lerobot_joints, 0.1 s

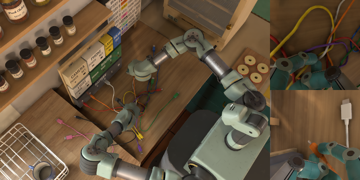R joints 96 21 -121 92 -152 89 91, 642 -187 56, 54 -34 -77, -64 42 -64, 21, tips 0 28 102, 11 8 146, -13 5 146. L joints 92 26 -123 110 -138 28 36, 486 -16 14, 25 -59 -77, 30 -71 64, 11, tips 0 -28 102, 7 -1 145, -6 -1 144. Torso joints 384. Base. Camera 148 435 1333, 27 -36 -89, -77 -64 2
{"right_j1.pos": 96.3, "right_j2.pos": 20.9, "right_j3.pos": -121.0, "right_j4.pos": 91.9, "right_j5.pos": -151.5, "right_j6.pos": 88.6, "right_j7.pos": 91.5, "right_grip.pos": 15, "right_thumb_x.pos": 0.0, "right_thumb_y.pos": 28.2, "right_thumb_z.pos": 102.0, "right_index_x.pos": 10.9, "right_index_y.pos": 7.7, "right_index_z.pos": 145.7, "right_middle_x.pos": -12.7, "right_middle_y.pos": 5.3, "right_middle_z.pos": 146.4, "left_j1.pos": 92.1, "left_j2.pos": 26.5, "left_j3.pos": -122.9, "left_j4.pos": 110.5, "left_j5.pos": -138.1, "left_j6.pos": 28.2, "left_j7.pos": 35.9, "left_grip.pos": 8, "left_thumb_x.pos": 0.0, "left_thumb_y.pos": -28.2, "left_thumb_z.pos": 101.7, "left_index_x.pos": 6.6, "left_index_y.pos": -0.7, "left_index_z.pos": 144.5, "left_middle_x.pos": -5.9, "left_middle_y.pos": -0.5, "left_middle_z.pos": 144.3, "t1.pos": 384.1, "forward.pos": 0.0, "left.pos": 0.0, "turn_left.pos": 0.0}

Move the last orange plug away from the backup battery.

{"right_j1.pos": 94.0, "right_j2.pos": 21.7, "right_j3.pos": -121.4, "right_j4.pos": 83.9, "right_j5.pos": -149.1, "right_j6.pos": 91.5, "right_j7.pos": 92.6, "right_grip.pos": 4, "right_thumb_x.pos": 0.0, "right_thumb_y.pos": 28.1, "right_thumb_z.pos": 102.1, "right_index_x.pos": 4.7, "right_index_y.pos": 6.1, "right_index_z.pos": 142.5, "right_middle_x.pos": -5.4, "right_middle_y.pos": 4.3, "right_middle_z.pos": 143.1, "left_j1.pos": 91.7, "left_j2.pos": 26.3, "left_j3.pos": -122.9, "left_j4.pos": 110.1, "left_j5.pos": -138.2, "left_j6.pos": 28.2, "left_j7.pos": 35.9, "left_grip.pos": 6, "left_thumb_x.pos": 0.0, "left_thumb_y.pos": -28.2, "left_thumb_z.pos": 100.7, "left_index_x.pos": 3.7, "left_index_y.pos": -1.8, "left_index_z.pos": 144.4, "left_middle_x.pos": -4.6, "left_middle_y.pos": -2.9, "left_middle_z.pos": 144.6, "t1.pos": 384.8, "forward.pos": 0.0, "left.pos": 0.0, "turn_left.pos": 0.0}
